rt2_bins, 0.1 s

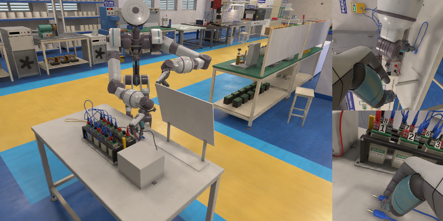R 901 -30 21, 26 10 -96, 45 -90 3, 0, tips 22 42 153, 25 69 155, 9 54 84. L 712 194 275, 70 34 -63, -44 90 0, 8, tips 21 -38 153, 23 -78 155, 9 -54 93. Base. Camera 2305 -80 920, -88 15 -44, 16 99 3

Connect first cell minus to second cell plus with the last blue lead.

0 128 128 130 128 128 128 255 128 128 128 128 128 128 128 128 127 128 128 128 128 128 128 219 128 130 128 128 126 128 128 128 128 128 128 128
